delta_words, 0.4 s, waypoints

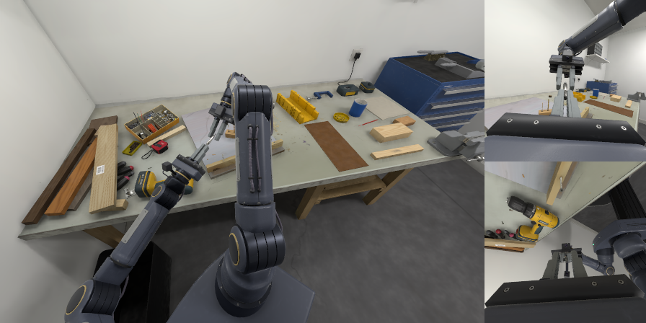R -111 473 550, -42 64 -64, 84 0 -55, 23. L -146 487 497, 53 -25 81, 84 0 -54, 5. Camera 707, 0 75 66, 100 0 0

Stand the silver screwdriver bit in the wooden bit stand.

R down 1 away 1 close 23 L right 1 down 1 tipaway 0 close 5
